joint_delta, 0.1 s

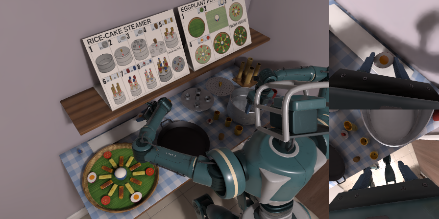R joints 117 47 -95 125 114 -92 -100, 335 -154 187, 0 0 -100, -4 -100 0, 76. L joints 82 48 -90 90 -139 84 93, 603 366 58, 48 49 -73, 72 -70 0, 51. Torso joints 262. Base. Camera -276 567 1090, 63 -24 -74, -36 -93 0

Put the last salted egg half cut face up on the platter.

R497500497503495504501500 L503570484569498425440497 T503 B500500500
